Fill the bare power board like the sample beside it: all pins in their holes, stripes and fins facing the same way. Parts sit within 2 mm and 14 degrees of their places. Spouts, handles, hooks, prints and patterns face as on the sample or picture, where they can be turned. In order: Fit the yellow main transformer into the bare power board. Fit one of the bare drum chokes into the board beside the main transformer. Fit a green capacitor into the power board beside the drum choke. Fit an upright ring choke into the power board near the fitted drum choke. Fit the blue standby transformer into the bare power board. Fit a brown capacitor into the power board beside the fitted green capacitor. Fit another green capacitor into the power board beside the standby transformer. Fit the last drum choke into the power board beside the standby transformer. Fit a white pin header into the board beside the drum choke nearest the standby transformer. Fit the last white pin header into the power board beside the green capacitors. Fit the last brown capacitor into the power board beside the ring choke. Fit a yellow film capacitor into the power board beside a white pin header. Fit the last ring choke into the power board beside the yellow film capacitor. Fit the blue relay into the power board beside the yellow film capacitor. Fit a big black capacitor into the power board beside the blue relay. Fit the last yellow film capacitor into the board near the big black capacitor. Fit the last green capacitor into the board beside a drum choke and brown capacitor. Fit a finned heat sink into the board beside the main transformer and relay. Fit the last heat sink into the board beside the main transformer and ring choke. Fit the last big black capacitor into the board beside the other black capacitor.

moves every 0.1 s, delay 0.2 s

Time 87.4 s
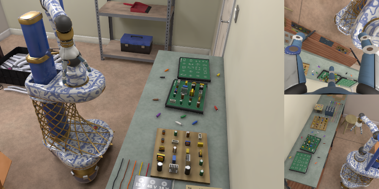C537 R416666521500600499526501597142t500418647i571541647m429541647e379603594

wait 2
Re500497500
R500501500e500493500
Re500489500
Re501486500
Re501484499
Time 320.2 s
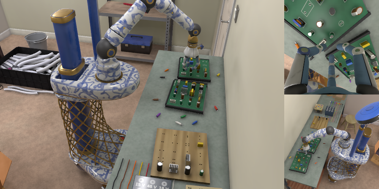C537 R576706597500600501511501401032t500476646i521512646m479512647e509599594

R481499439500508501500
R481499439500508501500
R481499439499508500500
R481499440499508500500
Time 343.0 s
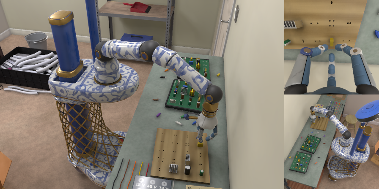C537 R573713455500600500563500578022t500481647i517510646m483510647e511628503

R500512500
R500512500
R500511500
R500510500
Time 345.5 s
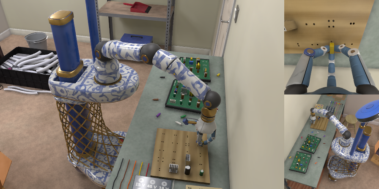C537 R573719455501600500563500577010t500487646i512507646m489506646e512630502

R500478500
R500487500
hold
hold
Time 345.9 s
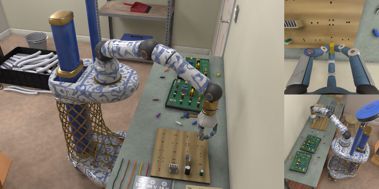C537 R573710455501600500563500577010t500488646i512507646m489506646e511625503

hold
B500503500
B500511500
B500522499
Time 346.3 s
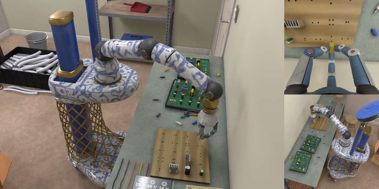C537 R573708455500600500563500577010t500488646i512507646m489506646e511625503

R500499502 B500534499
Ri492494495 B500544499
B500551499
B501555499
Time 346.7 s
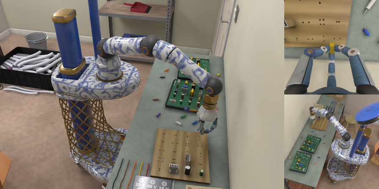C537 R575708465500600500563500577010t500488646i512507646m489506646e512625511

B501556499
B500555499
B500550499
B500542499
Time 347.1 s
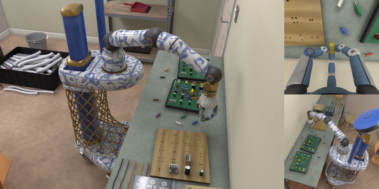C537 R579708484500600500564500577010t500487646i512507646m489506646e517625533

B500533500
B500522500
B500510500
hold
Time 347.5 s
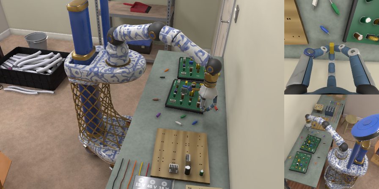C537 R584708503500600500564500577010t500487646i512507646m490506646e521625550

hold
hold
hold
hold
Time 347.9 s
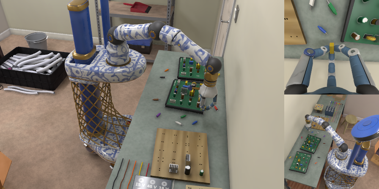C537 R584708504500600500564500577010t500487646i512507646m490506646e522625553

R502500510
R505500522
R507499535
R509498543
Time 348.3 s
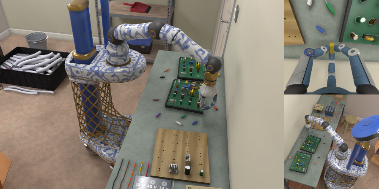C537 R584709506501600500564500577010t500487646i512507646m490506646e522624553

R510498549
R511499553
R512500555
R512499555
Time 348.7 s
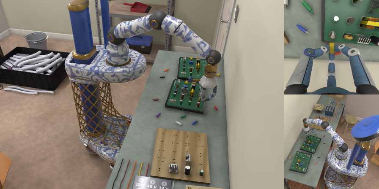C537 R588708525501600500564500577010t500487646i512507646m490506646e523615561

R512499555501500499500
R511499554
R512499555
R512499555
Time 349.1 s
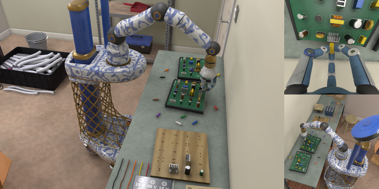C537 R594708548502600500564499577010t500487646i512507646m490506646e525608572

R512500555
R512500555
R512499555i492494496m508495495
R512499555
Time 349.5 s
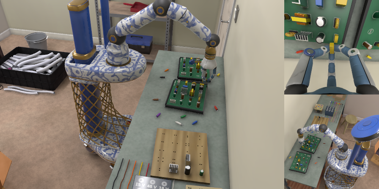C537 R598708568502600500564499577010t500487646i512507646m490506646e528605583

R512499554
R511500554
R512500555
R512499555501500499500
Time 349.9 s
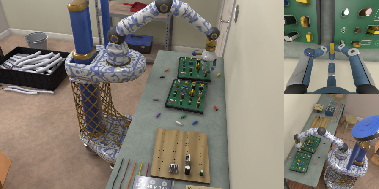C537 R604708594501600500564499577010t500487646i512507646m490506646e531605594

R512499555
R512499555
R512500555
R512500555
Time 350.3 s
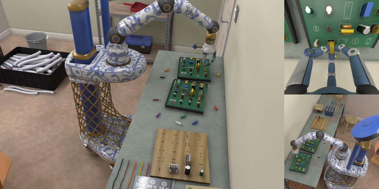C537 R609708617502600501564498577010t500487646i512507646m490506646e535608605

R512500555500500499500
R511501551
R508505540t501508496m507495496
R506511528
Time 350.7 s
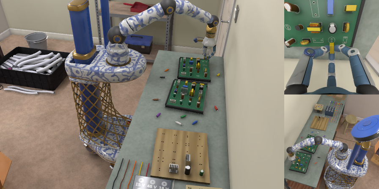C537 R614708640502600501564498577010t500487646i512507646m490506646e538616617

R503516514
R501517505
R500513500
R500508500
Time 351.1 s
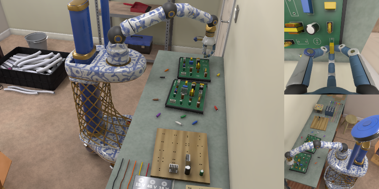C537 R616712650502600501564498577010t500488646i512507646m490506646e541624624

R500504500
R500501500
hold
hold
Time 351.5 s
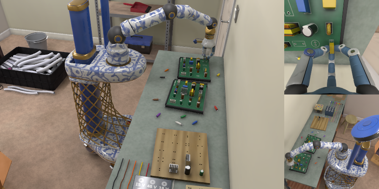C537 R616716650502600501564498577010t500488646i512507646m490506646e542626625

hold
R500501499500501500500
R500502499501501500500
R499504499501501501500
R499504499t501508496i491494495m506496497
R500505500
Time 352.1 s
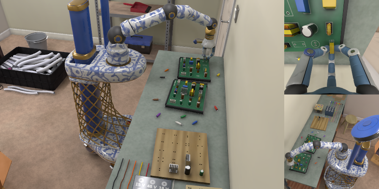C537 R616716650502600502565497576010t500488646i512507646m490506646e542626624

R500505500
R500505500
R500504500
R500504500
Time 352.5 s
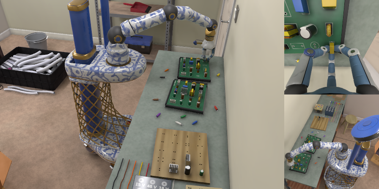C537 R616719650501600502565497576010t500488646i512507646m489506646e542628624

R500504500
R499503500
hold
R500502500
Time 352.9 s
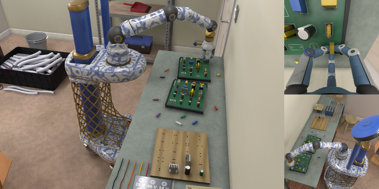C537 R616720650502600502565497576010t500488646i512507646m489506646e543629624

hold
R500500500
hold
hold
hold
